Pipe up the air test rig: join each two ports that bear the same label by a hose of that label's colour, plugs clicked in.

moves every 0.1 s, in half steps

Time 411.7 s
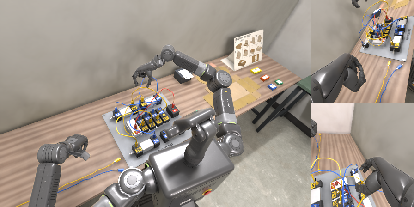C549 R499678434492595470403500525045t515516624i523576625m507577625r491541566l479539560e598655422 L437701346508600502483503401000t517457605i519446607m506456565r490458558l478460553e433675247

L543406530518522489500m500500499r500500499l500499499
L539410528518520489500m500500502r500500502l501500501
R502498501 L533416528516520491500i500502499r500501502
L526422528516518491500m500500502l501501502
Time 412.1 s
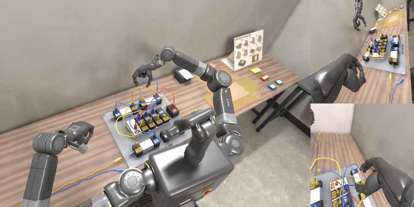C549 R499678434492595470403500525045t515516624i523576625m507577625r491541566l479539560e598655422 L445682352515598513470517406000t517458606i519446608m506456566r490458559l479459554e426676255

L522428527513516492500r500500501
L517436523511512493500m500500501l500500501
L516442520510512495500m500500501
L514446520510510495500
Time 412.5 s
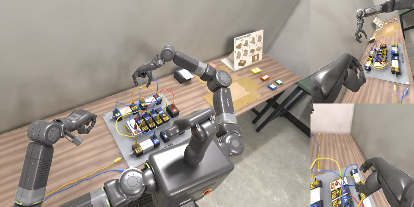C549 R499678434492595470403500525045t515516624i523576625m507577625r491541566l479539560e598655422 L448669357521596519462526411000t517458606i519446608m506456567r490458560l479460555e420675265

L516446520508510494500
L516444520508510494500
L517436523510512495500
L520426528512512496500
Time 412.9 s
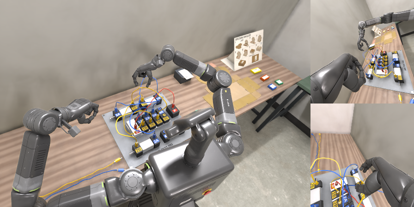C549 R499678434492595470403500525045t515516624i523576625m507577625r491541566l479539560e598655422 L451657362526593524456534417000t517458606i519446608m506456568r490458560l479460555e416673275

L522414533513514494500
L525406536513516494500e488468583
L527400537515516493500
L527400537515516493500
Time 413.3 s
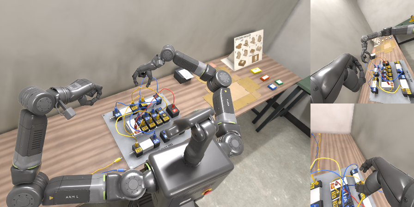C549 R499678435492595470403500525045t515516624i523576625m507577625r491541566l479539560e598655422 L456637371534589530449544426000t517458606i519446608m506456568r490458560l479460555e413667293

L527400537515516493500
L526402534515516494500
R499498497 L526406534513514494500
R494498494500502500500 L526408534513514492500
